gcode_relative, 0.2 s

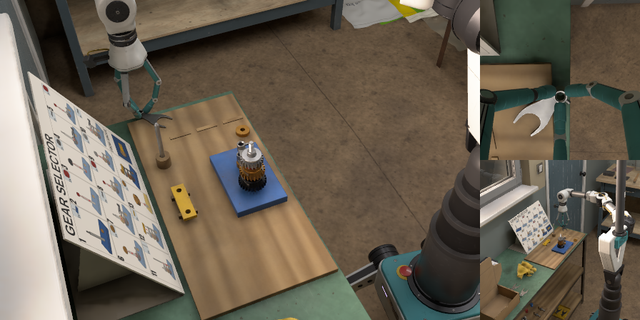R 715 -374 29, 0 0 -100, -38 -92 0, 13, tips 0 -12 199, 11 7 199, -12 7 199. Base. Camera 675 654 911, -13 -67 -73, -97 23 -4

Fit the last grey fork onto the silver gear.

G91 G1 X-0.8 Y0.3 Z10.6 A0.0 B0.0 C0.0 S0.0
M100 (thumb) 0.0 1.0 -0.3
M100 (index) -1.4 -1.2 -0.6
M100 (middle) 0.9 -1.1 -0.8
